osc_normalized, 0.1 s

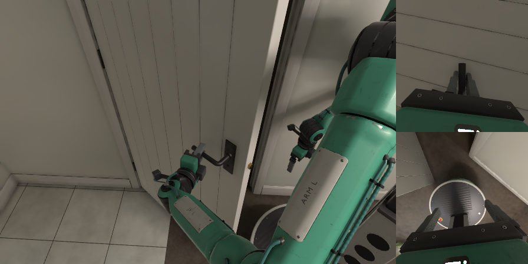R 255 -89 715, 0 0 -100, 0 -100 0, 110. L 415 341 1011, 44 -88 -17, 9 -14 99, 19. Camera -4 720 1721, 51 -44 -74, -66 -75 -1

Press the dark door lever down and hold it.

[0.000, 0.000, 0.000, 0.000, 0.000, 0.000, -1.00, 0.004, 0.147, 0.015, -0.001, -0.016, -0.053, 1.00]
